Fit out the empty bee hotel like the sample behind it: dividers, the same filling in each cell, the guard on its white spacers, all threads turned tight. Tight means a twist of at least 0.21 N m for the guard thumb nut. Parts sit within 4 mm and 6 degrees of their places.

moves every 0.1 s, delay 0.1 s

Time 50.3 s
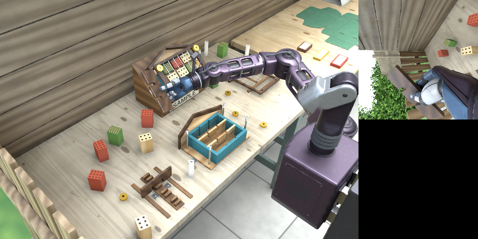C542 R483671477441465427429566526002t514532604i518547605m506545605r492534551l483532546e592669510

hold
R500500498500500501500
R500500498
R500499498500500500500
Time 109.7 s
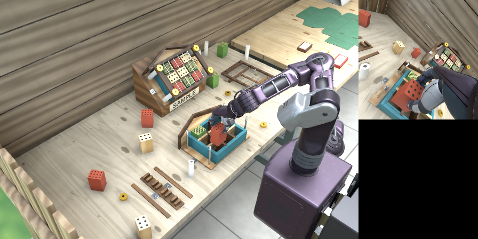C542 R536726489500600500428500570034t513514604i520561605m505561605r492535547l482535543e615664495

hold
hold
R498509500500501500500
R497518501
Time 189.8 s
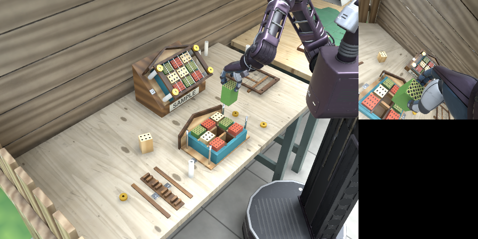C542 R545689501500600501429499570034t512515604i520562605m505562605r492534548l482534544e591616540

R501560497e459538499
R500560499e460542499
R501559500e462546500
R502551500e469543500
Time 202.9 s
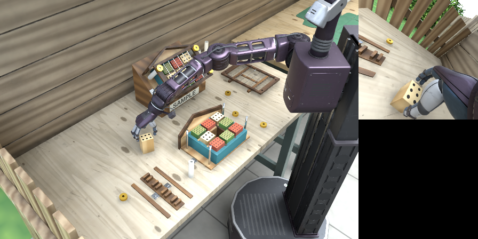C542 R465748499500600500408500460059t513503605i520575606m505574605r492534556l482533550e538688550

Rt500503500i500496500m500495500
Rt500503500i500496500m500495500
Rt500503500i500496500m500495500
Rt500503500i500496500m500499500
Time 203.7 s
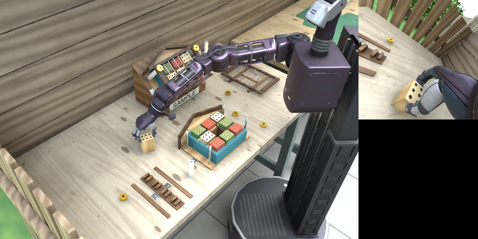C542 R465749499500600500408500460047t513507605i520567606m505568605r492534556l482533550e538688549

R502487500500499500500t501516498i499494499m500492498r500500497l500500498
R501474500500498500500t502520498i499492499m500491498e498481505
R502459500500497500500t501518498i499492499l501500498
R505449502501495500500t501519498i499489499m499489498r500500498l501501498
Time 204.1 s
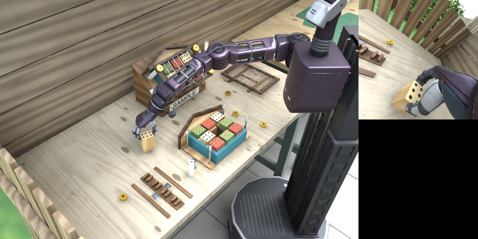C542 R465744499500600500409500459044t513509604i520566605m506566605r492534553l482533548e537685551

R514448507500493500500r500500498
R524453513500492500500t501519497r500500498l500500498
R537469520500492500500m500490498r499500498l500500498
R546484524500492499500e511477552
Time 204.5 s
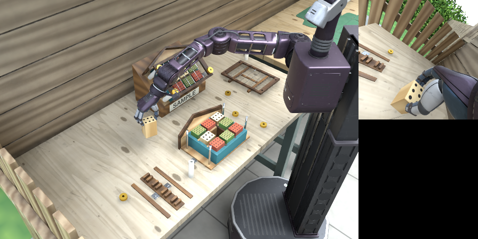C542 R470725502499600500413499451044t513509605i519565606m505565605r492534551l483533546e538672561

R553495523500493499500r500500498l500500498e515482552
R555499520500493499500e516486545
R556500515500493499500e516491539
R558500511500493499500r500501499l500501499e516492533
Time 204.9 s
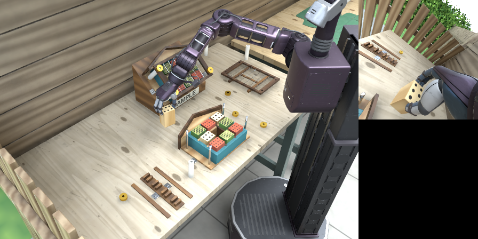C542 R486721510499600500417499444044t513509605i519565606m505565605r492534549l482533544e543665581

R558500504500493499500
R559500499500493499500
R559500493501493499500
R558500490501494499500r499501499l500501499
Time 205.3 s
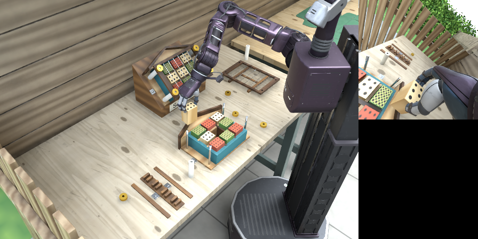C542 R511721514499600500423499436044t513509605i519565606m505565606r492534548l482534543e548662592

R556502487500494499500e500495497
R551505486500495499500e496499492
R536511489500496499500e494505492
R519516494
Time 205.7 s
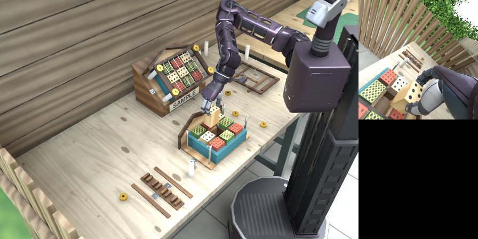C542 R533722510499600500429499430044t513509605i519565606m505565606r491535547l482535543e549661592

R506512498
R502505499
hold
hold
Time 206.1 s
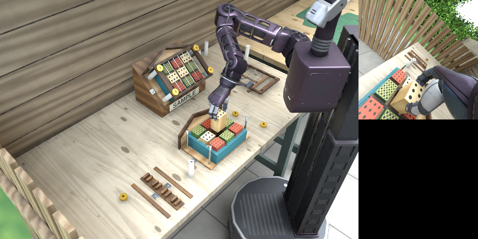C542 R537726509500600500430500429044t513509605i519565606m505565606r491535547l482535542e547664591

hold
hold
R500509498501499501500
R499518497502498502500
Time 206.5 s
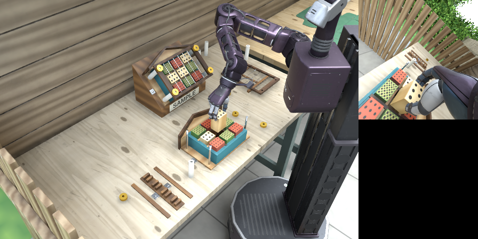C542 R537726509500600500430500429044t513509605i519565606m505565606r491535547l482535542e547664591

R499522497
R500520498
R501524499
R501529500
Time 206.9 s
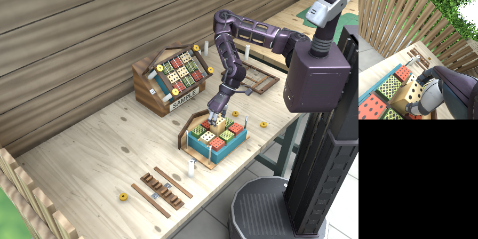C542 R537734508498600502431500427044t513509605i519565606m505565606r491535547l482535542e545670589

R501526499e497518498
R501519499
R501509499
hold
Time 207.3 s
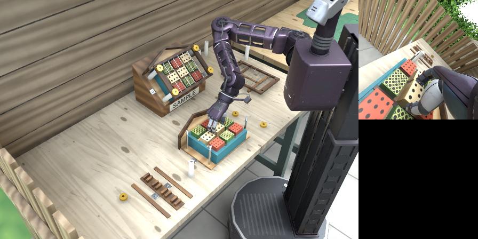C542 R537744508498600502431500427044t513509605i519565606m505565606r491535547l482535542e544677588

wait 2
R501501499t500515498i500493499m500493498r500501500
R501502499t500505500i500498500m500498500
R501501499t500499500i500501500m500501500r500499500
R500498499t500497500i500503500m500503500r500499500
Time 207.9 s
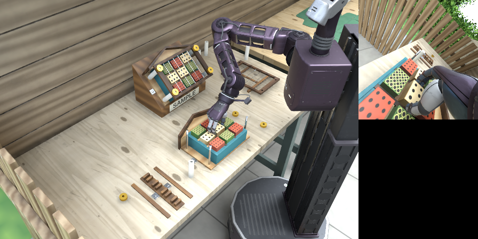C542 R537745508498600502431500427044t513508604i520565606m505565605r491536547l482535542e544679588

R500488499t500494500i500505500m500506500
R501475499i500508500m500508500r500499503l500499503
R501461499t500497500i500505500
R501455498t500502500m500502500r500499506l501498505e505462503
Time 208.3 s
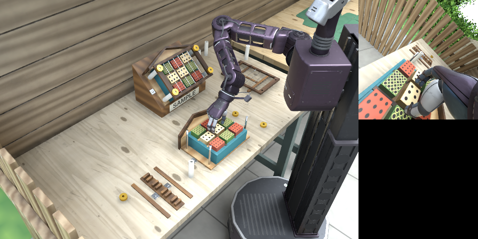C542 R537740508498600502431500427054t513504605i520571606m505570606r491535548l482535543e544675589

R501471498r500500505l500499502
R501492499i500499500
Rr500500502l500500501
Rr500500502
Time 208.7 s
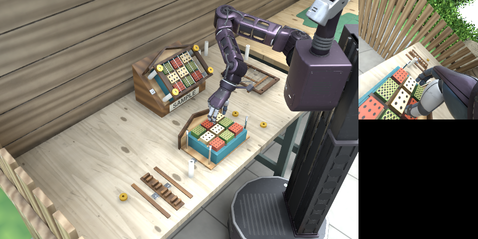C542 R537729508498600502431500427055t513505605i520573606m505573606r492534554l482533547e546666589

hold
Rl500500501
Rl500500501
Rl500500501
Rl501500501 B500500499
Rl501500501 B501500493
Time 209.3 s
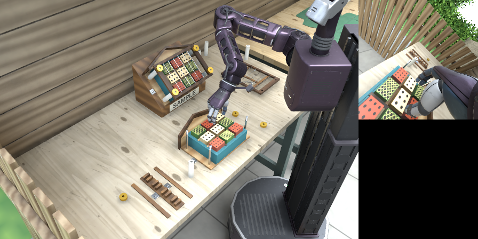C542 R537729508498600502431500427054t513506605i520572606m505573606r492534556l482533549e546666589

B504501480
Rl500500501 B507502465
B509503452
B511503441
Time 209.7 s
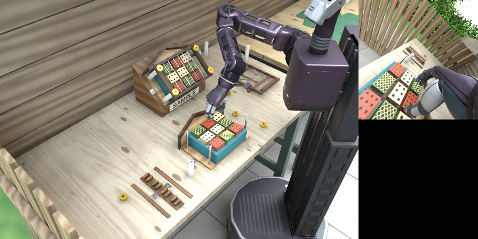C542 R535729515498600502426500433054t513506605i520572606m505573606r492534556l482533550e548666594

B513503432
R500500499 B514503429
B515503426
B514503428
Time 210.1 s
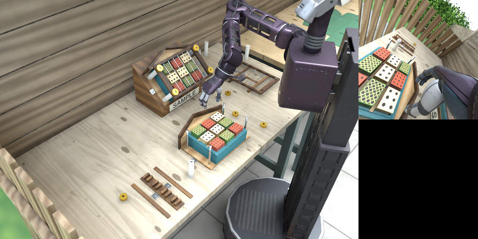C542 R531729533499600502414500449054t513506605i520572606m505573606r492534556l482533550e560666607

B513503432
B511502440
B510502450
B507502463
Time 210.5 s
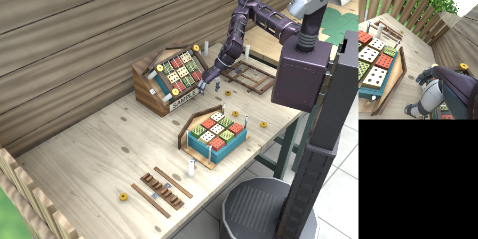C542 R531729552499600502406500467054t513506605i520572606m505573606r492534556l482533550e574666619

B504501477
B502500490
hold
hold
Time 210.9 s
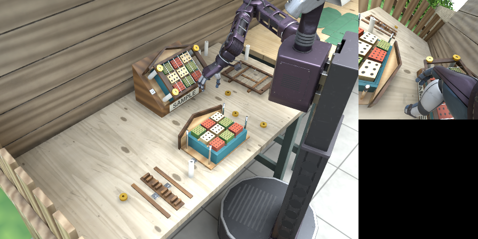C542 R531729557499600502404500472054t513506605i520572606m505573606r492534556l482533550e580666623

R500498499t500501500i500501500m500499500
R501487502500504500500t500505500i500497500m500495500
R502475508500508500500
R506469523500512500500t500505500
R509472539500514500500i500497500
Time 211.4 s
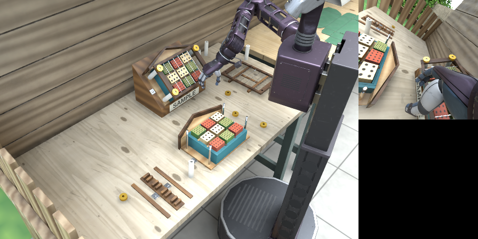C542 R532725559499600502403500477048t513509605i520571606m505569606r492534556l482533550e582663623

R512482551500514500500t500503500i500500499m500498500e551490522
R513491556500513500500t500508499i500497499m500495499r500500498l500500499
R513497558500512500500t500502500i500499500m500498500r500500499l501500500
R513499559500512500500t500498500m500501500r501500500
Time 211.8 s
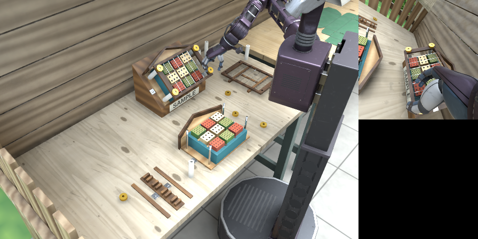C542 R536717577499600502400500495041t513513604i520568605m505566605r492534555l482533550e600659631

R513500558500512500500r500500501l500500501
R513500558501513500500
R512500557501513500500e540509502
R513500558500513499500e537509500
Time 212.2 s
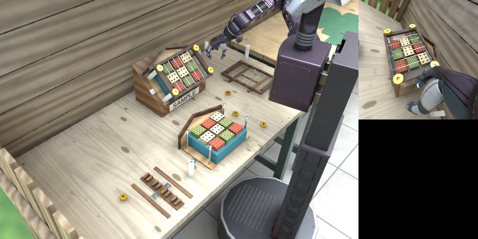C542 R541717598499600501400499510042t513512604i520568606m505567605r492534555l482533550e620665635

R513499559500513500500e535510499
R513500559500512500500e530510498
R512500559501512500500
R511499558501511500500
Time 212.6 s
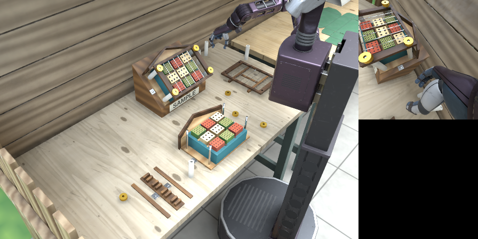C542 R546717625500600500404500529043t513511604i520568606m505567605r492534556l482533550e634668635

R508499558501512500500
R505499559500512500500
R500499559500513500500
R494499559500514500500
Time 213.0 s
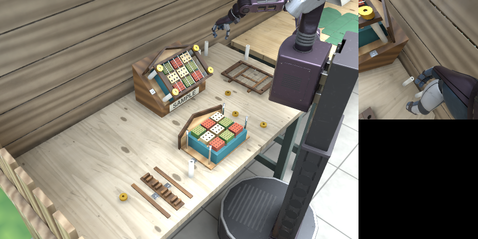C542 R550717648500600500410500544043t513511604i520568606m505567605r492534556l482533550e638671635

R483499556501515500500e469490503
R474502552501516500500
R468511545501515500500
R468524534501512500500
